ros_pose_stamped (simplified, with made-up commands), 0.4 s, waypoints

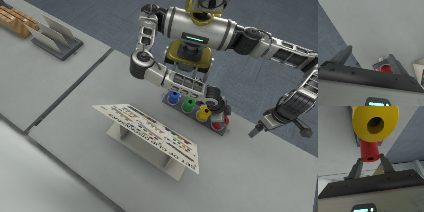R 355 246 92, 0 60 -80, -100 -1 0, 51. L 374 400 133, 17 12 -98, 58 -81 0, 105. Base. Camera 669 -12 744, -40 -9 -91, -30 95 4
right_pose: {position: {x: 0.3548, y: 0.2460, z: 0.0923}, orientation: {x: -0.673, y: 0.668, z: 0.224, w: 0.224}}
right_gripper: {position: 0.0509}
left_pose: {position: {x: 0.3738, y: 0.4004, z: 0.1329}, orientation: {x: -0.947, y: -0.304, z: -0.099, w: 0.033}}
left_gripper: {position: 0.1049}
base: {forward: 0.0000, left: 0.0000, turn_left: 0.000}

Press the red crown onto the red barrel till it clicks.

right_pose: {position: {x: 0.3544, y: 0.2469, z: 0.0914}, orientation: {x: -0.675, y: 0.671, z: 0.217, w: 0.217}}
right_gripper: {position: 0.0649}
left_pose: {position: {x: 0.3744, y: 0.4010, z: 0.1320}, orientation: {x: -0.947, y: -0.304, z: -0.098, w: 0.033}}
base: {forward: 0.0000, left: 0.0001, turn_left: 0.000}
